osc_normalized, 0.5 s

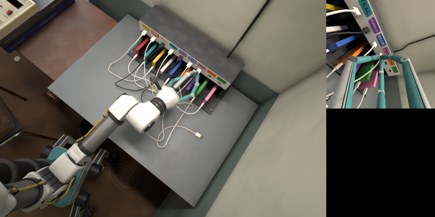R 588 -514 150, 88 -42 -21, -24 -78 57, 0, tips 0 -9 199, 5 2 198, -2 5 198. Base. Camera 180 -464 841, 32 3 -95, 33 -94 8

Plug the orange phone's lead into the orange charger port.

[-0.078, 0.005, 0.028, 0.013, -0.002, 0.000, 0.72, 0.000, -0.061, 0.012, 0.072, 0.043, 0.016, -0.062, 0.037, 0.017, 0.000, 0.000, 0.000]
